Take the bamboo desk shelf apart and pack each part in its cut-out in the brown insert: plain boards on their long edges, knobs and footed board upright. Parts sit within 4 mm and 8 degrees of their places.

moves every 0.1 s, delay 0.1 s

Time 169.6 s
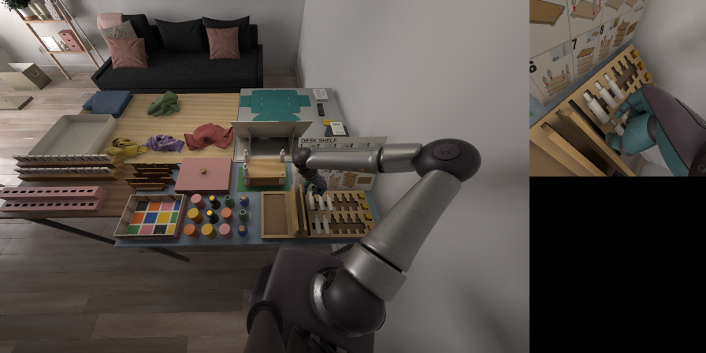C558 R551680343482596477596523519015t515526624i515568626m507543574r490540566l479539559e598577307

R461493521524495508500e493496503
R462493519525495508500e492496504
R462494517525495509500
R462495515524495509500
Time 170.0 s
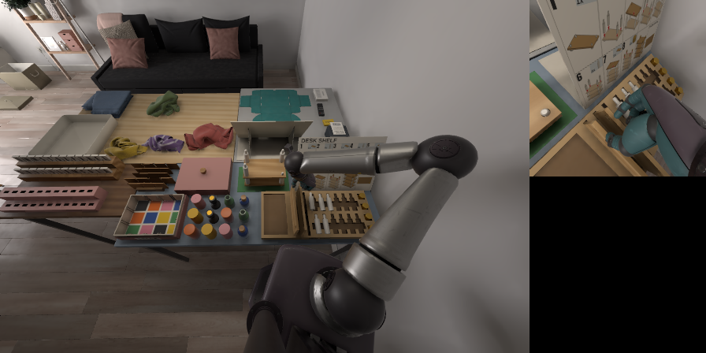C558 R538678351474597502592524530015t515526624i515568626m507543574r490540566l479539559e595575307

R463496513524495509500
R463497511524495508500
R464498508524496508500
R464499507524496508500e484515518
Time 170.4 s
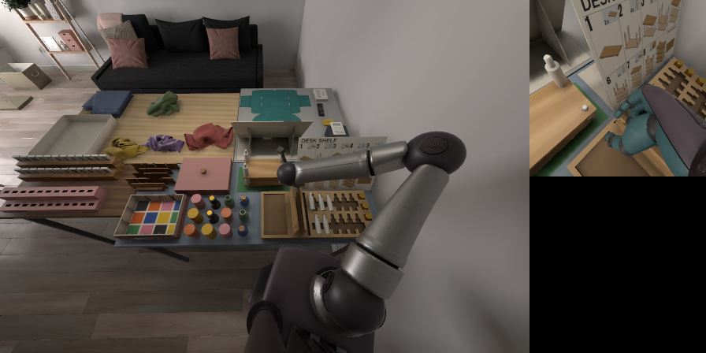C558 R526677356465590525588523541015t515526624i515568626m507543574r490540566l479539559e591576310

R464500505524495508500e484521520
R464500503524495508500
R464501501524495508500
R464501500524495508500
